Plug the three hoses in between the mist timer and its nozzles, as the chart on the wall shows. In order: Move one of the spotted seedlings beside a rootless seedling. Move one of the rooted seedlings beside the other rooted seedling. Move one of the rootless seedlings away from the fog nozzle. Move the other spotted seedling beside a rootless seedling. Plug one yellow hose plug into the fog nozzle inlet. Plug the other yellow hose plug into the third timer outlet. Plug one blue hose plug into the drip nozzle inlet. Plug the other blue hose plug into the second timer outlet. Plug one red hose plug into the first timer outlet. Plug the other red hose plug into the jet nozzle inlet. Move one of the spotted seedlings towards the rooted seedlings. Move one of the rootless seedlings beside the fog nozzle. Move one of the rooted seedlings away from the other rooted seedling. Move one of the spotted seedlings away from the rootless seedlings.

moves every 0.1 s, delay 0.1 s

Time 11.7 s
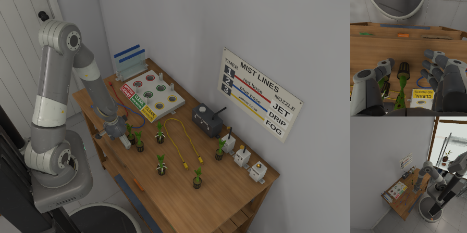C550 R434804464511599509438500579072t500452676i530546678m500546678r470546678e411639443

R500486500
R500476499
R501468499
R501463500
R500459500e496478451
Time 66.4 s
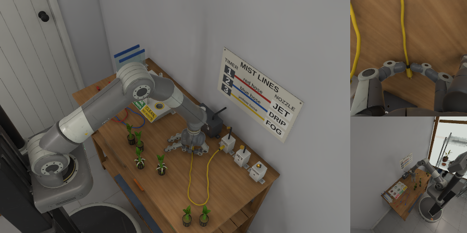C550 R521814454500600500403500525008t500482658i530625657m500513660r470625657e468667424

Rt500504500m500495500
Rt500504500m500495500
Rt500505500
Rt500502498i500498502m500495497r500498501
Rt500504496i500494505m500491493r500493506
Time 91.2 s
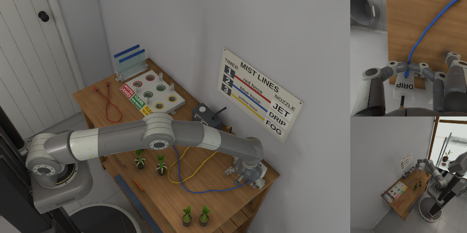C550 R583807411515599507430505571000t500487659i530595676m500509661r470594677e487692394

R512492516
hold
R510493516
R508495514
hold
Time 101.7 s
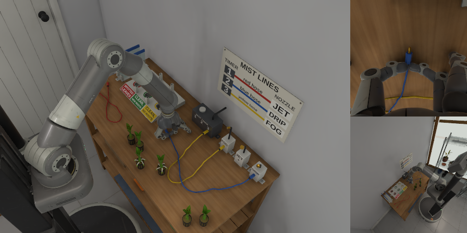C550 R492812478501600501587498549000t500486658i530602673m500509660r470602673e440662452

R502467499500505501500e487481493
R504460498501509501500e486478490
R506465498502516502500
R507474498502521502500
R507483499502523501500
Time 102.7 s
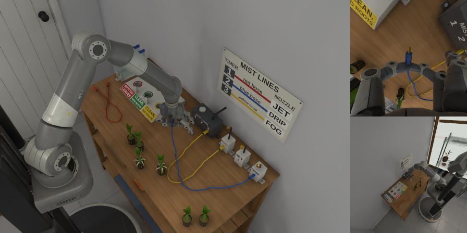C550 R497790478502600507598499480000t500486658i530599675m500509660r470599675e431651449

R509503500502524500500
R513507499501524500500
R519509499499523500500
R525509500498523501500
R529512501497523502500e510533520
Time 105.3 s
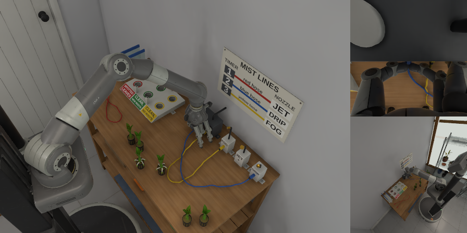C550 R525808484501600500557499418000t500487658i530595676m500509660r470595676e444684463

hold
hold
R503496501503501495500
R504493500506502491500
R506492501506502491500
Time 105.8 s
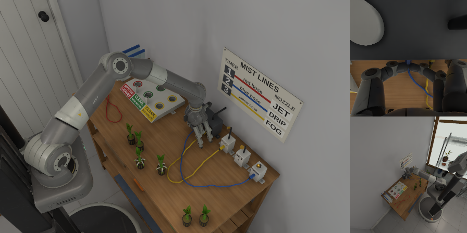C550 R525808484506600504556500417000t500487658i530595677m500509660r470595676e442680463

R508493503505501492500
R509494505
R510493507
R512494508
R512494508
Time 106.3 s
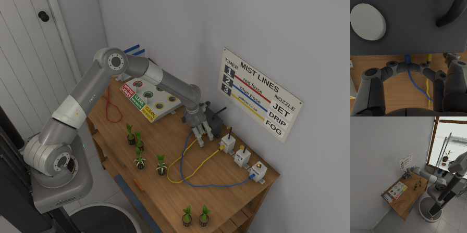C550 R527806484513599508555500416000t500487659i530595677m500509660r470595676e441678462

R510495506
R510495506501501498500
hold
hold
R505496502
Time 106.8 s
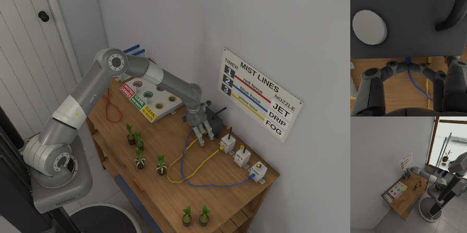C550 R527806485513599508555500416000t500487659i530595677m500509660r470595676e441679462

R501498499
R498499498
R497499497
hold
R498499497
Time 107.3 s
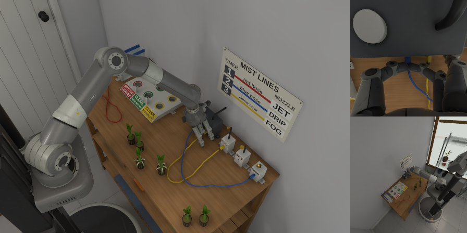C550 R527806485515599509554500416000t500486659i530595677m500509660r470595676e441677462

R498499497
hold
hold
R500499500
hold
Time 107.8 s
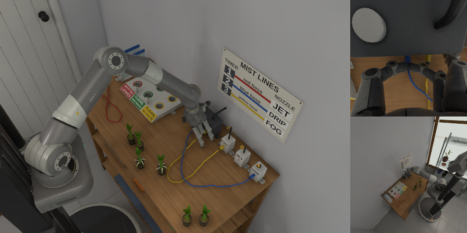C550 R527806484515599509554500416000t500486659i530595677m500509660r470595676e441677462

hold
R499499499
R500500500
R500500500500500500500
hold
hold
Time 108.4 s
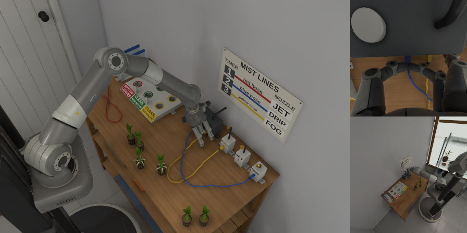C550 R527806484514599509554500416000t500486659i530595677m500509660r470595676e441677462

Ri500501499m500478485r500501500
Rt500508493i500509495m500487490r500509496
Rt500497497i500522487m500502497r500517491
Rt500490500i500522487m500512499r500524485
Rt500489501i500516489m500514501r500519487
Rt500491501i500511491r500513489
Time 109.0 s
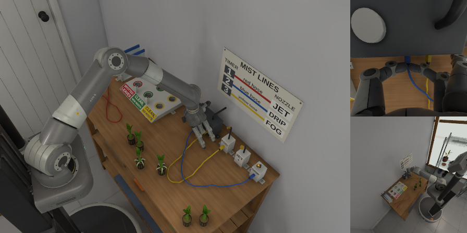C550 R527806484515599509554499416010t500481658i530616664m500515659r470615665e441677462

Rt500496500m500505501
Ri500505496m500501500r500504497
hold
hold
hold
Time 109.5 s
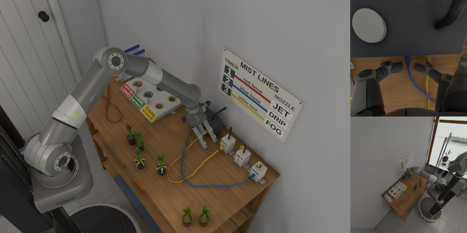C550 R527806484515599509554500416024t500475658i530625657m500522660r470625657e441677462

Rt500501500
R499497499
R495485499500498500500
R490472500500494500500
R481461506500486501500
R473457513499478501500
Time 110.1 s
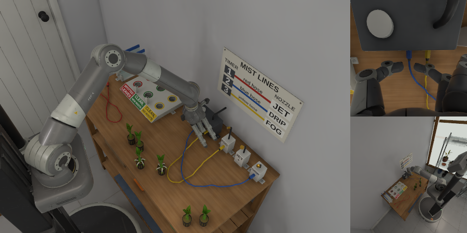C550 R524798485514598510560500420023t500476658i530625657m500522660r470625657e437667459

R466459520498470501500
R461464523498464502500
R460470525498462502500
R461474525498463502500
R461478526497463502500
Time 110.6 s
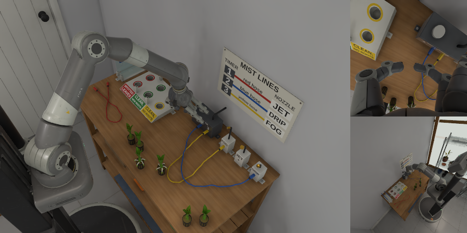C550 R504778496505599514596499470023t500476658i530625657m500522660r470625657e427651451

R461480527497462501500
R461482527498462501500e488492497
R461483526498463501500
R461485526498463500500
R461486528499463500500
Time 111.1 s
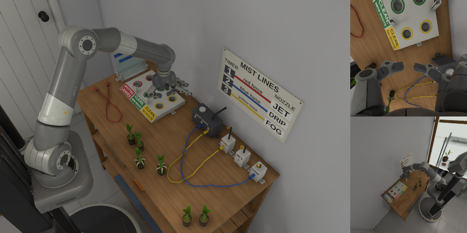C550 R484768509497599510594499535023t500476658i530625657m500522660r470625657e422646449

R461489527499463501500
R462490527499463500500
R462492527499463500500
R461494527499463500500
R461497527500464499500
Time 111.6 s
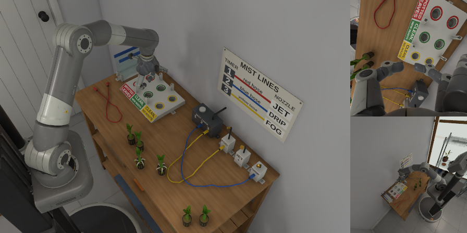C550 R460761525492600503540500592023t500476658i530625657m500522660r470625657e417646450

R462499527500464499500
R463501527500463499500e491511515
R463504527500463499500
R463508527500463499500
R465510526500463499500
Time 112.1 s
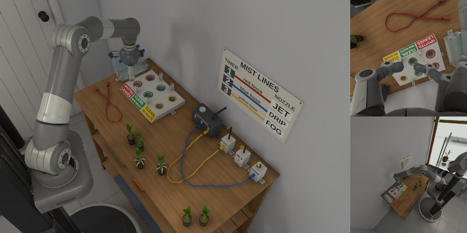C550 R438762540494600498469501595023t500476658i530625657m500522660r470625657e413652458

R466512526501464499500
R465514526502464499500
R465517526502463499500
R466519526502463499500
R466521526502463500500
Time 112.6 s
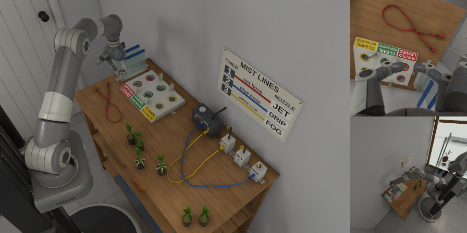C550 R421769553498600496418501557023t500476658i530625657m500522660r470625657e409661466

R466523525502464500500
R468524523502466500500
R472523520503470500500
R478519516503477500500
R484514511502484500500
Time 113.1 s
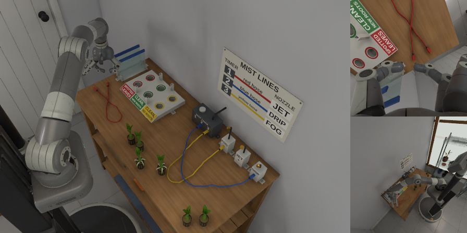C550 R403782566500600498400500494023t500476658i530625657m500522660r470625657e404677475

R492507505501492500500
hold
hold
hold
hold
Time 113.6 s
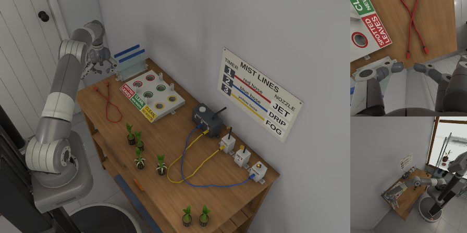C550 R399786569501600500402500479023t500476658i530625657m500522660r470625657e403681477

R500512500500501501500
R500524500
R500536500500501500500
R499540501
R499541500501501500500
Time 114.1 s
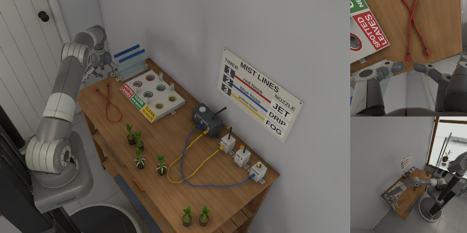C550 R399798569500600499402500481023t500476658i530625657m500522660r470625657e403690480

R500538500
R500529500
R500520499
R500510499
hold
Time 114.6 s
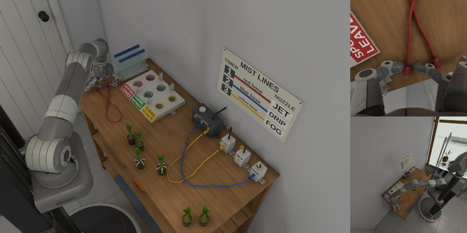C550 R398814569500600500402500481023t500476658i530625657m500522660r470625657e403699482

R500499500
hold
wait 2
Rt500505500m500495500
hold
Rm500495500
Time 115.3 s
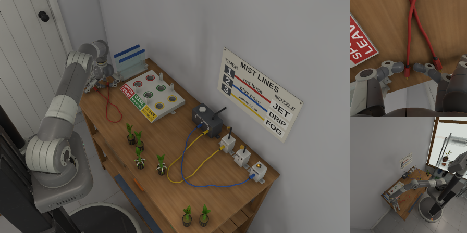C550 R398814569500600500402500481017t500479658i530625657m500519660r470625657e403699482

Rt500503500m500495500
Rt500503500m500495500
Rt500503500m500495500
Rt500504500m500495500
Rt500504500m500495500
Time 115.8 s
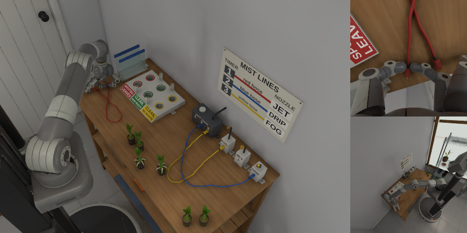C550 R398814569500600500402500481005t500483658i530625657m500512660r470625657e403699482

Rt500504500m500495500
Rt500501498i500499501m500496497r500499501
Rt500504496i500496504m500492494r500495504
Rt500506495i500492507m500488492r500493506
Rt500508496i500491507m500488494r500493506
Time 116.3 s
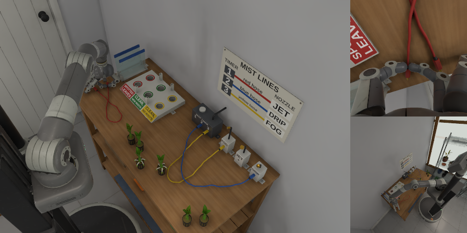C550 R398814569500600500402500481002t500485658i530621660m500509659r470621661e403699482

Rt500508496i500492507m500488494r500492506
Ri500492506r500492506
Rt500508496i500492505m500488493r500492506
Ri500492505m500487493r500492505
Ri500492505r500492505
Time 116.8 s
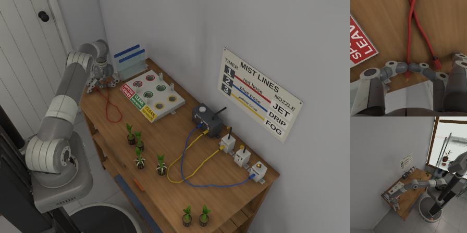C550 R398814569499600500402499481000t500486658i530611667m500509660r470612667e403699482

Rt500508495i500492505
Rt500509495i500492505m500487492r500492505
hold
R503497499i500492505r500492505
R504487499500501498500
R508475496499502498500i500494503
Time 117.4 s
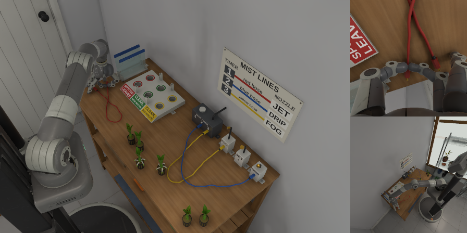C550 R398812569499600500402499481000t500486658i530605672m500509660r470604672e404696481

R513465493498503499500
R522460488496504499500i500497501r500498501e505472491
R531460483495506499500i500496502
R536462479494508499500
R540465476493509499500i500496502r500499500
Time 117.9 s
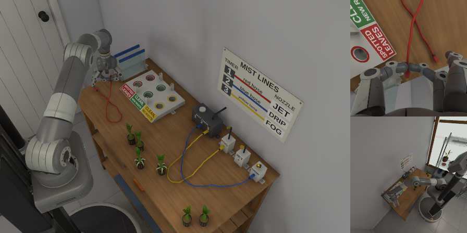C550 R410793563500600495401500490000t500486658i530598675m500509660r470601674e409681476

R543468475493509499500
R544472474493509500500r500498501
R544474472493510500500r500497501
R545475471494510500500
R545477471495510500500
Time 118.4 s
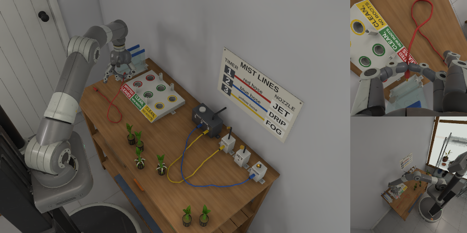C550 R434777548499599484400501508000t500486658i530595676m500509660r470597675e418670469

R546479469495509500500r500498501
R546482468495508500500
R545484467496507500500
R544486465497506500500
R544488463498505499500
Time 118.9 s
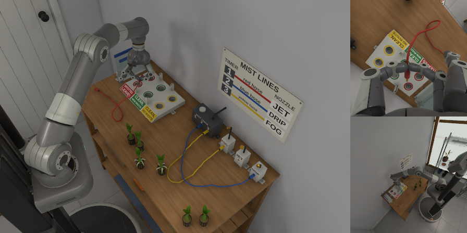C550 R459766531496597477403502523000t500486658i530595676m500509660r470595676e429663460

R543494461499504499500e513485482
R541500460501504499500e512485481
R539508460502506498500e514487479
R538515461504510497500
R537522462505513497500
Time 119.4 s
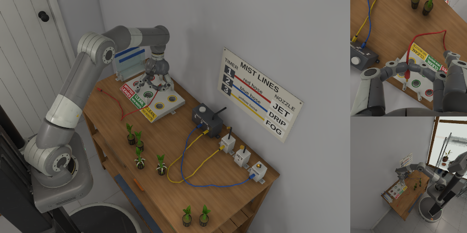C550 R482767510496598479406503533000t500486658i530595676m500509660r470595676e437655448

R535528464506516496500
R534534468506518496500
R532538473506519495500
R531542478506518495500
R529544484505515495500
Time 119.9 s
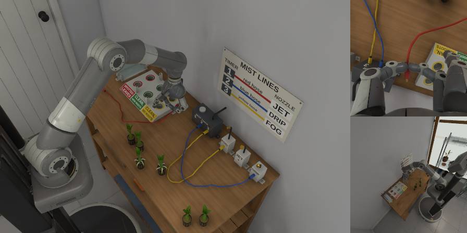C550 R500782494498599490420505560000t500486658i530595676m500509660r470595676e445656443

R525543491504512496500
R520540498503508497500e514527510
R515533502501504498500e511525510
R511525505501502498500e509521508
R507516504
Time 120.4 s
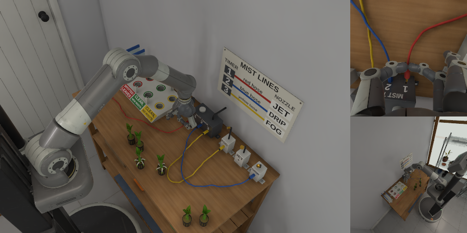C550 R512805489502600495434505575000t500486658i530595676m500509660r470595676e455669446

R502507502
hold
hold
hold
hold
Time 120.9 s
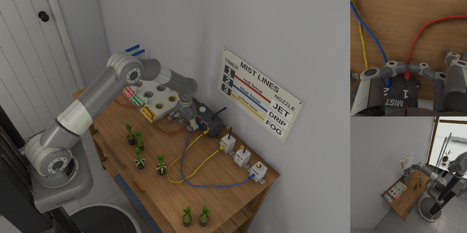C550 R514809491503600496435505575000t500486658i530595676m500509660r470595676e456673447

hold
R503497502t500510494m500484490
R505494504t500513492i500500499m500479486r500501499
R506496505t500514491m500478485
R505499504r500500499
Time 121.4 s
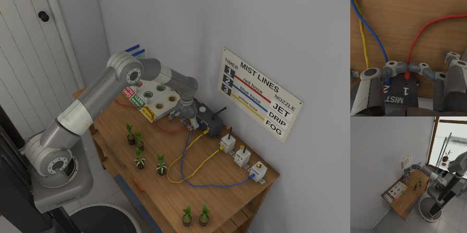C550 R516807492503600496434505575000t500486658i530594676m500509660r470595676e457673447

R505500504
R505500504i500500501r500500501
R504499503501499499500
R503498503502499498500
hold
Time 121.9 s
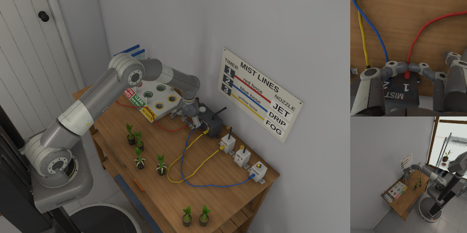C550 R518808493504600497434505575000t500486658i530595676m500509660r470596676e457675447

hold
R502496503504498495500
R502494504507497491500
R503492505507497492500
R505493508506498494500
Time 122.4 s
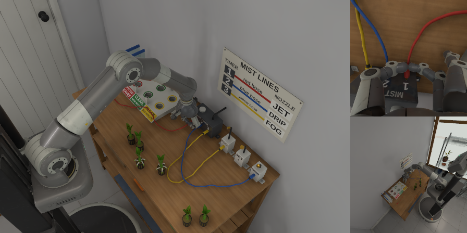C550 R518807494512599504433505574000t500486658i530595677m500508660r470595677e455669445

R508495508503498496500
R510493510
R511492512
R512492512
R510494510502499498500
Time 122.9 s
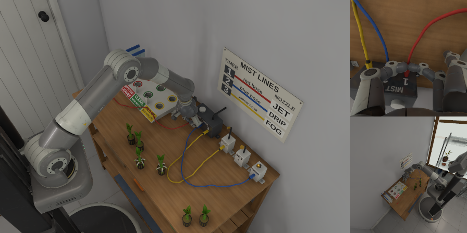C550 R519806495514599506432505573000t500486658i530595677m500508660r470595677e455669445

hold
hold
R505495506
R501497503
R498498501
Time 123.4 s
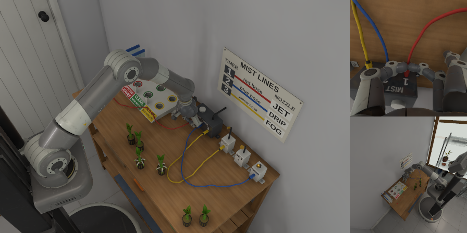C550 R519806495515599507432505574000t500486658i530595677m500508660r470595677e455668445

R497498500
R497498499
hold
hold
R499499500
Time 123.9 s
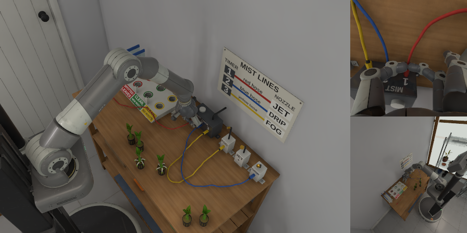C550 R519806495516598508432505573000t500486659i530595677m500508660r470595677e455668444

hold
hold
hold
R500500500500500500500
hold
hold
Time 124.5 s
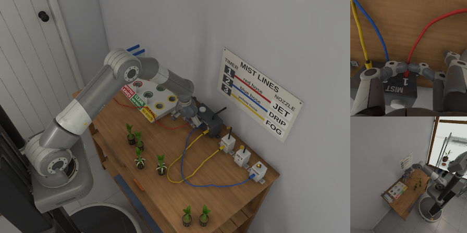C550 R519806495515599507432505573000t500486658i530595677m500508660r470595677e455668444

hold
Rt500515491i500500499m500478485r500501499
Rt500509494i500509495m500487491r500509495
Rt500498498i500517491m500503497r500521487
Rt500491500i500523486m500513500r500520488
Rt500489501i500519487m500514501r500516489
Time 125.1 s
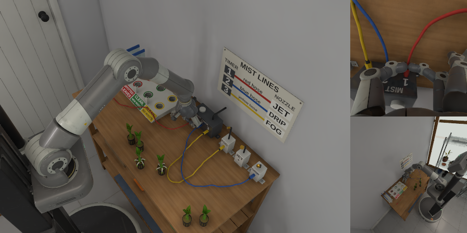C550 R519806495515598508432505573005t500484657i530610668m500512658r470612667e455668444

Rt500489501i500514489r500512490
Rt500495500m500504500
R500500499
hold
hold
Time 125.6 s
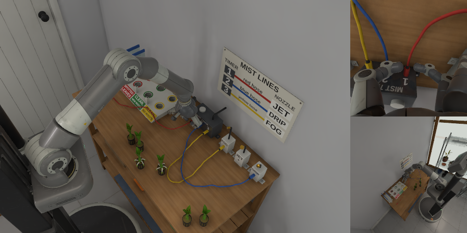C550 R519806495516598508432505573024t500475658i530624657m500522660r470624657e455668444

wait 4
R499498500t500501500
R494487501500498500500
R487475503500496500500
R475469508500492501500
R465471515499488502500
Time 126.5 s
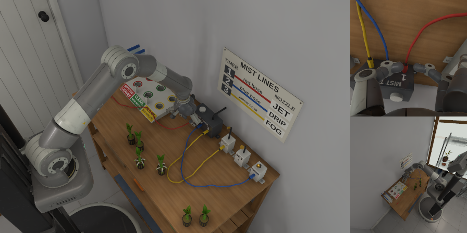C550 R515799496516598509429505570023t500476658i530624657m500522660r470624657e451660442

R457476522499485502500
R452480526499482502500
R449484527498481502500
R448488528498481502500
R448491529498481502500
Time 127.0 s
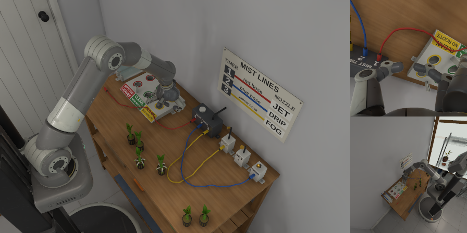C550 R492788507510599510412504547023t500476658i530624657m500522660r470624657e442652441

R448491528498481502500
R448492528498482502500e481498512
R447494528498482502500
R447495528497481501500
R447495528497481501500
